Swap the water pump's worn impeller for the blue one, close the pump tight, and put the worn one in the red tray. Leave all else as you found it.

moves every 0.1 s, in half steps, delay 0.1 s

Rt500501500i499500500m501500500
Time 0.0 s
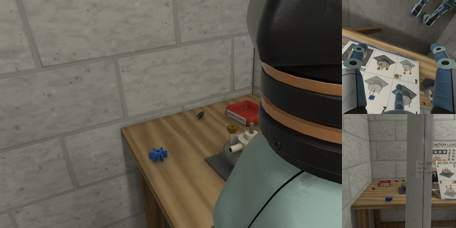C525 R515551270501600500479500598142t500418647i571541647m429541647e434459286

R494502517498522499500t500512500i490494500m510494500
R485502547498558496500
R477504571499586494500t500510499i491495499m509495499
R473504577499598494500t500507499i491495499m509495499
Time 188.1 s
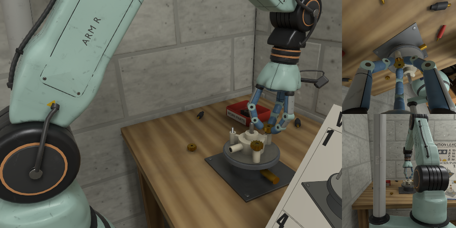C525 R552577390483598493453486413025t500480645i519510647m484511647e496474357

R500494500520390510500t500499500
R500500500520392510500t500499501i502501500m497501500
R500500500519392507500t500498501i501501501
R500500500519392507500i501501501m497500500
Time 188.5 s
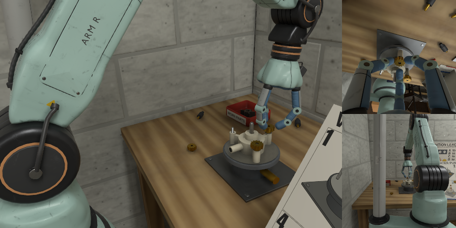C525 R552576390482598493523497403029t500478646i520511646m481512647e496474357

R500500500521392508500t500498501
R500500500520390510500i500501500
R500500500518390509500
R500500500519392507500
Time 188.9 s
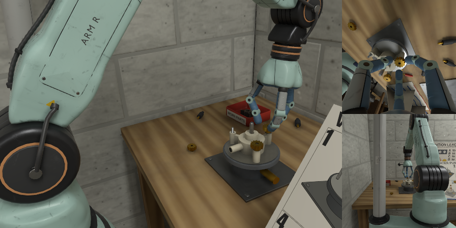C525 R552576390483598493586512451033t500476647i521512647m479512647e496474357

R500500500521392508500
R500500500520390510500
R502500501518390509500
R502500501519390507500
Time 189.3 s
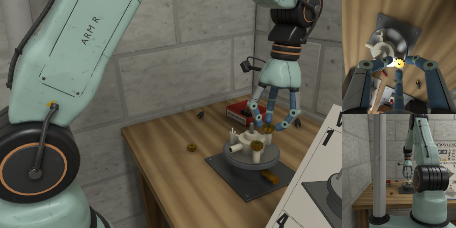C525 R552576390483598493590519540033t500476647i521512647m479512647e496474357

R500500500521390508500
R498500499520390510500
R500500500518392509500
R500500500519392507500
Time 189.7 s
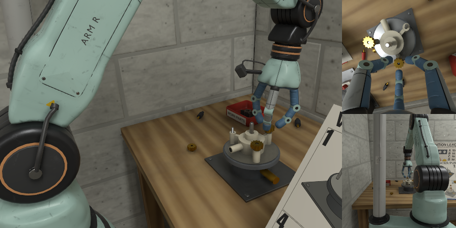C525 R552576390483598493530512595033t500476647i521512647m479512647e496474357

R500500500521390508500
R500500500520390510500
R500500500518392509500
R500500500519390507500
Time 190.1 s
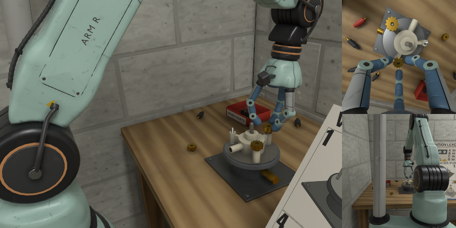C525 R552576390482598493451497587033t500476647i521512647m479512647e496474357

R500500500519392507500
R500504500521392508500
R498508499521392508500
R498514499519392507500
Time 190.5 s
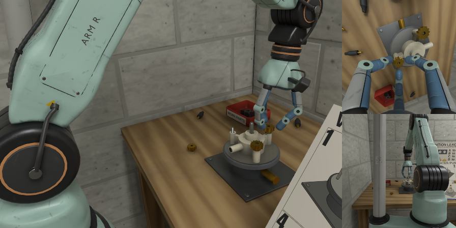C525 R552577390482598493407485533033t500476647i521512647m479512647e496474357

R497514498517398506500
R498510499511434505500
hold
hold
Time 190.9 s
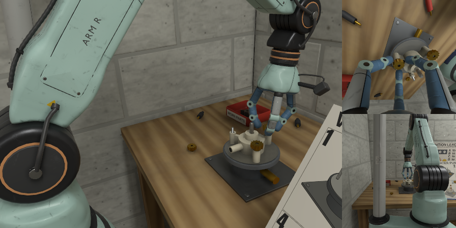C525 R552579390483598493405482474033t500476647i521512647m479512647e496475357

hold
R499500502500502500500t500505500i495497500m504497500
R499500502500504500500
R500500500500504500500t500505500i495497500m505497500
R498500499498512499500t500500499i499499500m505498500
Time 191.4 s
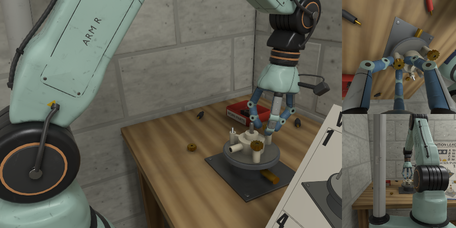C525 R552579390483598493405482475027t500479647i518511647m481511647e496475357

R498500499490548496500t500509496i490494494m509495495
R500502500483586494500t500517492i480488488m518490489
R500500500481604493500t500523488i473486482m523486483
R498500499481608493500i474486483m522487485
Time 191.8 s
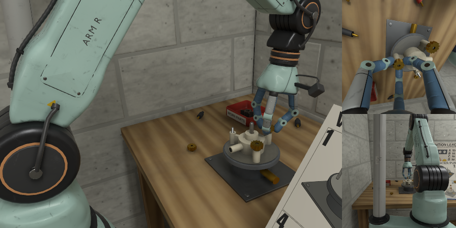C525 R552579390483598493403484519020t500481646i516509646m486508645e496475358

R498500499481610493500t500521489
R498498499481608493500
R498498499479608492500m521487486
R497498498479608492500
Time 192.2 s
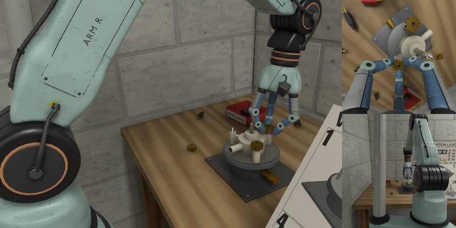C525 R552579390483598494447496585019t500481646i515508646m486508645e496475358

R497498498479610492500
R497500498481610493500
R497500498481610493500
R496500500480608494500
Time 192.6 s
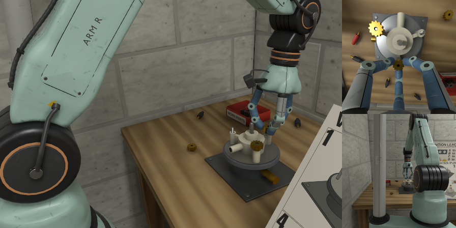C525 R552579390483598494516509598019t500481646i515508646m485508645e496475357

R496500500480608494500i477487485
R496500500480608494500
R496500500480610494500
R496500500479610492500
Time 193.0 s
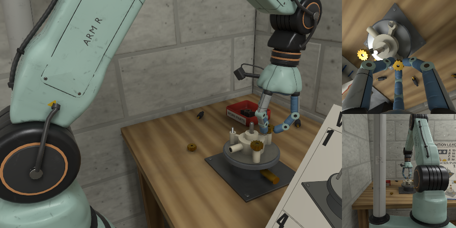C525 R552579390483598494582518554019t500481646i514509645m484508645e496475357

R496500500479608492500
R496500500480608494500i480485486m524487484
R496500500480610494500
R496500500481610493500
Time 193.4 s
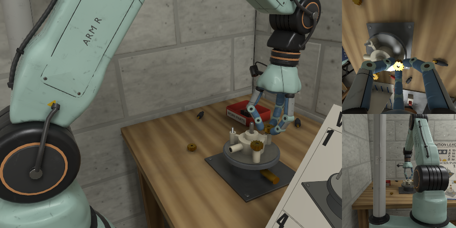C525 R552579390483598493596515475019t500482646i513510645m484508646e496475357

R494500501481608493500
R494500501481608493500
R494502501480610494500
R494500501480610494500m525485483
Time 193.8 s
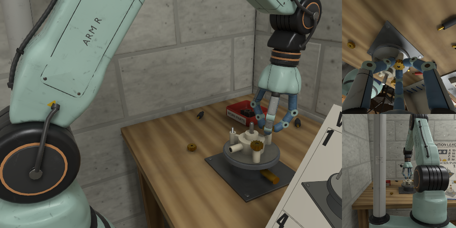C525 R552579390483598494548502412019t500483645i514510644m484509646e496475357

R496500500480608494500
R496502500479608492500
R497502501479608492500
R497502501483600494500t499518490i476485485m523483483
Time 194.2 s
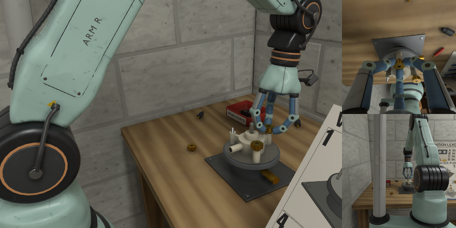C525 R552579390483598493469488406019t500483645i515509645m486510646e496475357

R497502501489562498500
R496502500494524501500
hold
hold
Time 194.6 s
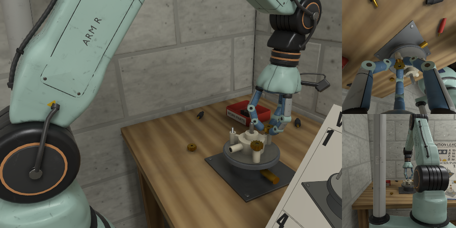C525 R552579390483598494428483433019t500483645i516509646m486510646e496475357

R497500501t500514494i480489489m517487489
R497496501502492501500t500505498i493496497m506495497
R500488500507452504500t500499500i501500500m499500500
R502482501515410507500t500497500i503501500m498501500
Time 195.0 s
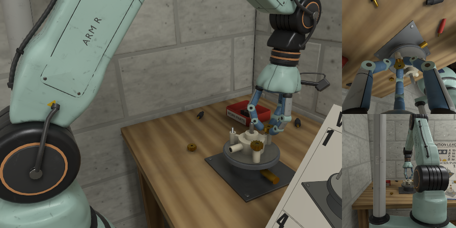C525 R552579390483598494432484429021t500482645i517510646m485510646e496475357

R501486503520392510500m498502499
R500494500520388510500
R501500498520388510500t500499500i501501500m497502500
R500500500521390508500t500499501i501501500m497501501
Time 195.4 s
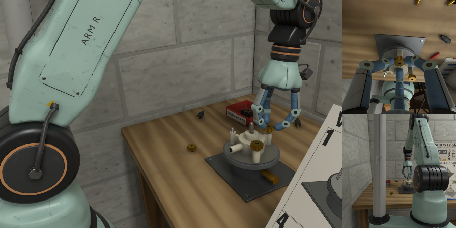C525 R552577390482598493515496401027t500479645i519511646m483512646e496474357

R500500500521388508500t500498501i501501500m497501501
R500500500521388508500t500497501i501501500
R500500500521390508500m498500500
R500500500519388507500
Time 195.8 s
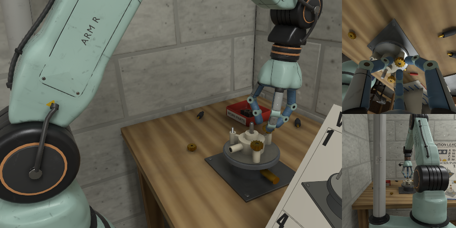C525 R552577390483598493577509437031t500477646i520512646m480513646e496474357

R500500500519388507500i501500500
R500500500520388510500
R500500500520388510500
R502500501520388510500
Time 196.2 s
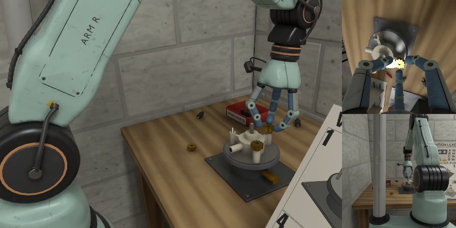C525 R552577390483598493597518516032t500476646i521512646m479512646e496474357

R500500500519388507500
R500500500519390507500
R500504500521388508500
R498508499520388510500
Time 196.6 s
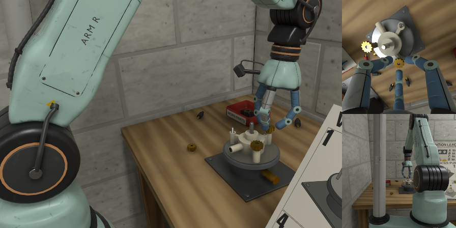C525 R552577390483598493542513590033t500476646i521512646m479512646e496474357

R498512499518390509500
R497516501519396507500
R497512501513434506500
R498504499503476502500
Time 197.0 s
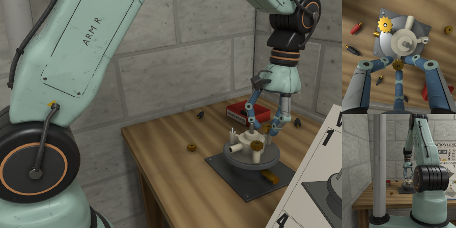C525 R551580390482598493474502597033t500476646i521512646m479512646e496475358

hold
hold
R500500500500502500500t500504500i496498500m504498500
R503498499500504500500
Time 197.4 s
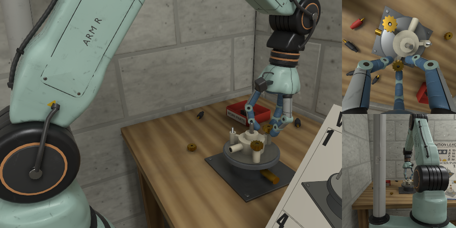C525 R551580390483598493473502596032t500476646i521512646m479512646e496475358

R503498499500506500500t500504500i496498500m504497500
R500500500498512499500t500505500i496498500m504497500
R500500500490546496500t500501500i498499500m500499500
R500500500485584493500t500506497i493496496m508495496
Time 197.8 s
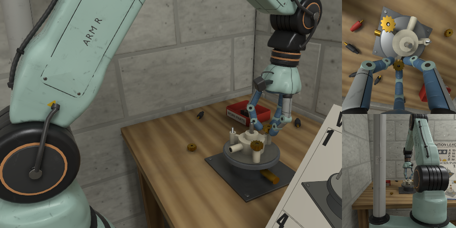C525 R552579390482598493489505599024t500480647i517509647m483511647e497475358

R499502502482602491500t500511494i487493493m513491492
R498500499481606493500t500515492i483491490m518488489
R498500499481606493500t500517492i481490489m520487488
R498500499481606493500t500518491i480489488m522485486
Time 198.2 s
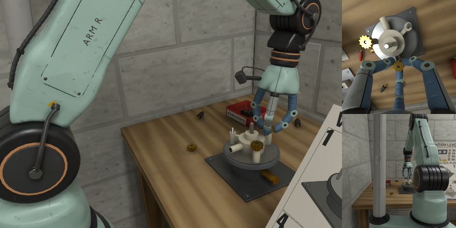C525 R552580390483598493554515583021t500481646i515508645m484511646e496475358

R498498499481604493500t500520490i478488486m524484484
R498498499481606493500m524483483
R498498499481606493500
R498498499481606493500t500519489i478489487m523482483
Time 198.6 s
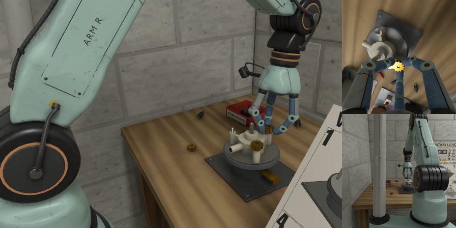C525 R552580390483598493597518518020t500482646i514507644m485511646e496475358

R497498498481604493500
R497498498481606493500
R497498498479606492500t500518490i478491488m522480483
R497500498480604494500
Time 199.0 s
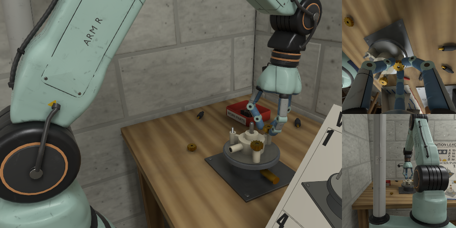C525 R552580390483598494580510441019t500483645i515507644m485512646e496475357

R497500498480606494500m522479482
R495500497481606493500
R494500499481604493500i477492488m522478482
R494500499480606494500
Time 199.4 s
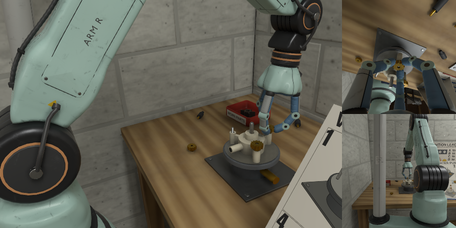C525 R552580390483598494516497401019t500483645i515507644m485512646e496475357

R494500499480606494500
R493500500480598494500
R493500500488562497500i476493487m522477482
R494502501496522500500
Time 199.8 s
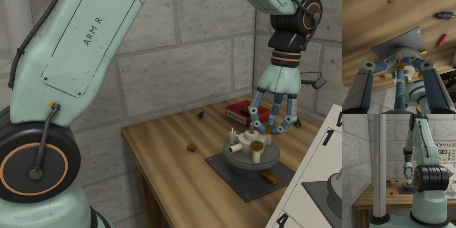C525 R552579390483598494444485419019t500483645i516507645m485512646e496475357

Ri475494486m521476482
hold
Rt500513494i480495490m519484487
R494500501t500504498i493498497m506493496
Rt500499500i501500500m499500500
R494500501499500502500t500497500i502501500m497501500
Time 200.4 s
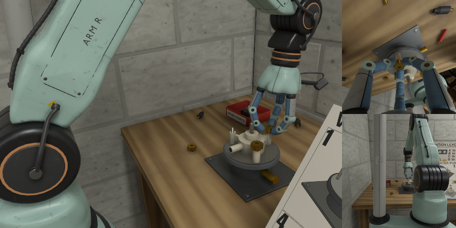C525 R552579390483598494442485420020t500483645i516508645m485513646e496475357

Rt500496500i503503500m495502500
Rt500493501i505505500m493502500
Rt500492501i505506500m494501500
Rt500496501m496499500
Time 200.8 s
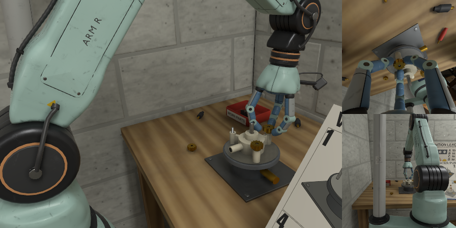C525 R552579390483598493442484420031t500477645i520510646m481514646e496475357

Ri501502501
Ri500500501
R500494500
R500468500
